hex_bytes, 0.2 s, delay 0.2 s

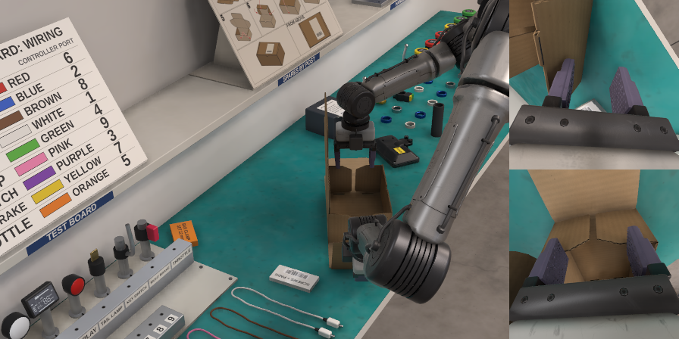R 211 919 1588, 0 100 0, 100 0 -6, 75. L 186 965 1218, 3 85 53, -5 53 -85, 47. Base. Camera 1816, -3 51 86, 100 5 0

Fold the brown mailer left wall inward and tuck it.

8008008008008008003107FE6F27F28E18007FB302800800800
